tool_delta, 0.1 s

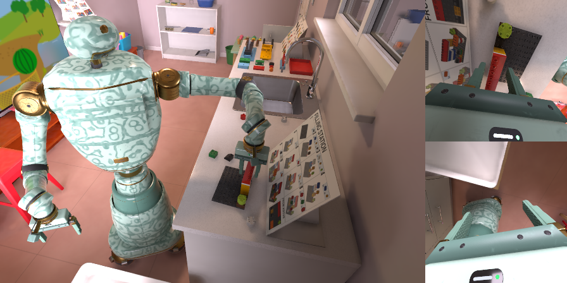R -556 861 472, 0 100 0, -96 0 -27, 110. L 144 656 610, 0 100 -1, -95 1 30, 46. Base. Camera 1196, 1 64 77, 100 -1 0

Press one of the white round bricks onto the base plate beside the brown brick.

R500500500 L539487478500500488508 B500500500
